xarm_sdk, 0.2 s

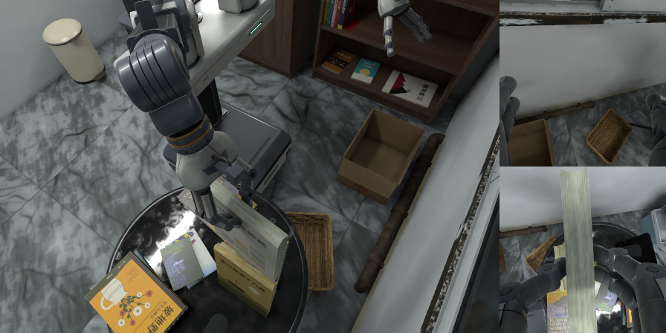R 583 -550 1121, 42 -8 -90, -12 -99 4, 18, tips 0 -20 145, 12 15 147, -12 15 146. L 645 164 975, 73 -37 -58, -35 -92 15, 126, tips 0 75 145, 12 -74 147, -12 -74 147. Camera 739 -684 1593, -34 39 -86, 82 56 -7
right.set_servo_cartesian([582.6, -549.7, 1121.3, 177.7, -25.1, -6.0])
right.set_gripper_position(121)
right.move_thumb(0.0, -20.2, 144.8)
right.move_index(11.5, 14.8, 146.5)
right.move_middle(-11.5, 15.0, 146.4)
left.set_servo_cartesian([645.0, 164.5, 975.4, 165.0, -53.4, -8.7])
left.set_gripper_position(850)
left.move_thumb(0.0, 75.2, 145.4)
left.move_index(11.5, -74.1, 146.5)
left.move_middle(-11.5, -74.1, 146.5)

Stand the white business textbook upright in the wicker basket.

right.set_servo_cartesian([582.0, -495.8, 1122.6, 178.0, -25.1, -10.3])
right.set_gripper_position(20)
right.move_thumb(0.0, 3.2, 134.3)
right.move_index(11.5, -4.1, 138.4)
right.move_middle(-11.5, -3.2, 138.9)
left.set_servo_cartesian([644.9, 164.4, 975.6, 164.9, -53.4, -8.7])
